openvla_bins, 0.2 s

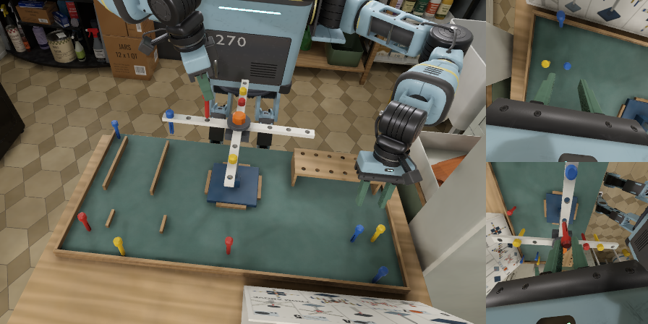R -79 -156 730, 18 60 78, -26 -74 62, 17. L 300 91 777, -8 82 56, -99 -10 0, 42. Base. Camera 1630, 7 -66 -75

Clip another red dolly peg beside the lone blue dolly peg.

128 128 128 128 128 128 21 127 147 140 128 128 128 98 128 128 128
